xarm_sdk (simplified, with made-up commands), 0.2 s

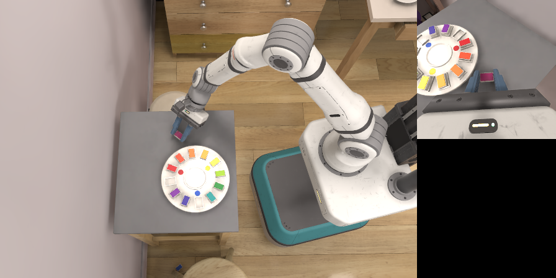R 565 -196 834, 53 41 -75, 61 -79 0, 31. Base. Camera 570 260 2072, -7 -32 -95, -97 24 0
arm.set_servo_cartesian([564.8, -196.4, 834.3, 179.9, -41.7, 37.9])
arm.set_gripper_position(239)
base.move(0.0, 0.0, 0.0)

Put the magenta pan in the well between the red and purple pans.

arm.set_servo_cartesian([569.0, -186.5, 856.4, 179.9, -41.7, 46.3])
arm.set_gripper_position(201)
